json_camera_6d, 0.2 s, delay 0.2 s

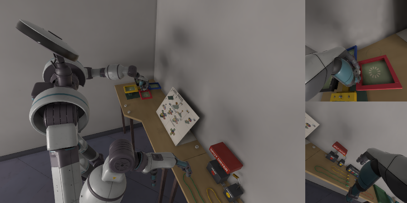R 71 308 635, 31 83 47, 93 -36 2, 119, tips 21 -14 152, 30 130 154, 6 130 155. L -92 -136 1623, -5 78 63, -82 33 -47, 16, tips 22 -40 153, 34 -78 154, 9 -73 154. Base. Camera 1019, 3 -78 -62
{"right": {"position": [0.071, 0.308, 0.635], "rotation": [-0.190, -0.430, 0.883, 0.931, -0.365, 0.022], "gripper": 0.119, "thumb": [0.021, -0.014, 0.152], "index": [0.030, 0.130, 0.154], "middle": [0.006, 0.130, 0.155]}, "left": {"position": [-0.092, -0.136, 1.623], "rotation": [0.569, 0.539, -0.621, -0.821, 0.327, -0.468], "gripper": 0.016, "thumb": [0.022, -0.040, 0.153], "index": [0.034, -0.078, 0.154], "middle": [0.009, -0.073, 0.154]}, "base": [0.000, 0.000, 0.000]}

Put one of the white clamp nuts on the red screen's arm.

{"right": {"position": [0.071, 0.307, 0.636], "rotation": [-0.190, -0.429, 0.883, 0.931, -0.365, 0.022], "gripper": 0.119, "thumb": [0.021, -0.014, 0.152], "index": [0.030, 0.130, 0.154], "middle": [0.006, 0.130, 0.155]}, "left": {"position": [-0.093, -0.134, 1.624], "rotation": [-0.049, 0.620, -0.783, -0.998, -0.065, 0.011], "gripper": 0.001, "thumb": [0.023, -0.051, 0.150], "index": [0.032, -0.066, 0.150], "middle": [0.009, -0.071, 0.153]}, "base": [0.000, 0.000, -0.001]}
